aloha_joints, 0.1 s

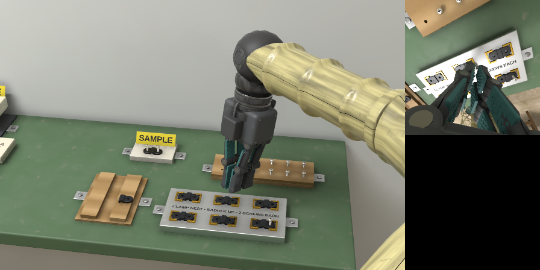R joints 105 26 73 80 -65 -84 -105, 834 -55 872, -15 7 -99, -43 -90 0, 7. Torso joints 495. Camera -6 -358 1533, 77 34 -54, 41 -91 0
[1.832, 0.453, 1.266, 1.394, -1.140, -1.473, -1.826, 0.06, 0.495]

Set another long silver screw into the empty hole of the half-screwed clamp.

[1.837, 0.529, 1.278, 1.513, -1.179, -1.526, -2.086, 0.04, 0.495]
